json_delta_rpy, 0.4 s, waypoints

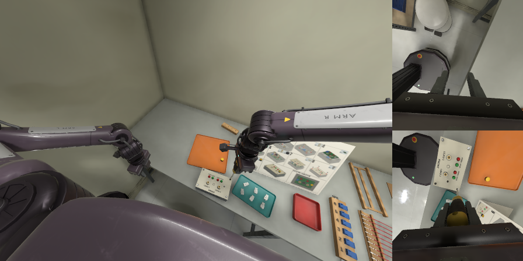R 416 -59 209, 0 1 -100, 95 31 0, 33. L 292 366 103, 0 0 -100, 99 12 0, 42. Base. Head 20 50. Camera 127 29 755, 60 22 -77, 34 -94 0

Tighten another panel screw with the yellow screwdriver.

{"right": {"position": {"x": -0.3, "y": 0.1, "z": -3.4}, "rotation": {"roll": 0.1, "pitch": -0.2, "yaw": 40.4}, "grip": 0.00}, "left": {"position": {"x": 0.0, "y": -0.1, "z": 0.2}}, "base": {"forward": 0.0, "left": 0.1, "turn_left": 0.0}}
